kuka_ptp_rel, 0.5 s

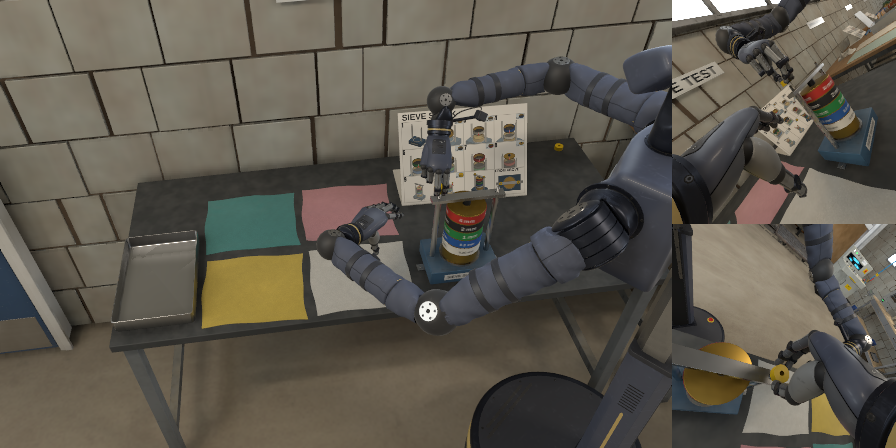R joints 88 12 -94 70 125 -73 -75, 503 54 311, 0 0 -100, -58 81 0, 21, tips 15 26 124, 25 62 126, 6 63 125, -10 43 56, -22 42 51. L joints 38 36 -29 63 117 -84 -89, 553 205 223, 2 -57 -82, -3 82 -58, 96, tips 15 12 123, 21 -106 124, 4 -106 125, -13 -107 122, -28 -104 102. Torso joints 806. Base. Camera -143 1088 1324, 51 -51 -69, -73 -69 -3

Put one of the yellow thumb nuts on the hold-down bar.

R: PTP_REL {A1 -0.50, A2 0.06, A3 -0.08, A4 0.06, A5 -0.35, A6 0.30, A7 -0.18}
R: GRIP(6.4)
